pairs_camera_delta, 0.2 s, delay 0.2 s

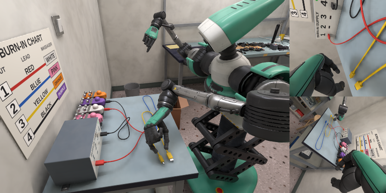R 23 -301 1025, -38 78 49, -11 49 -87, 11, tips 15 28 124, 15 66 126, 7 43 74, -10 40 66, -21 39 59. L 55 178 560, 28 93 -24, 94 -21 27, 13, tips 15 -27 124, 15 -67 126, 6 -44 74, -10 -41 66, -22 -39 60. Base. Camera 489, -4 -87 -49

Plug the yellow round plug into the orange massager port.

R: position x=+0 y=+0 z=+0 grip=-1 thumb thumb_x=+0 thumb_y=+0 thumb_z=+0 index index_x=+0 index_y=+0 index_z=+0 middle middle_x=+0 middle_y=+0 middle_z=+0 ring ring_x=+0 ring_y=+0 ring_z=+0 little little_x=+0 little_y=+0 little_z=+0 | L: position x=+0 y=+29 z=+16 rotation rx=-0.1 ry=-0.2 rz=+0.3 thumb thumb_x=+0 thumb_y=+1 thumb_z=+0 index index_x=+0 index_y=+0 index_z=+0 middle middle_x=+0 middle_y=+0 middle_z=+0 ring ring_x=+0 ring_y=+0 ring_z=-1 little little_x=+0 little_y=+0 little_z=+0 | base forward=+0 left=+0 turn_left=+0.0
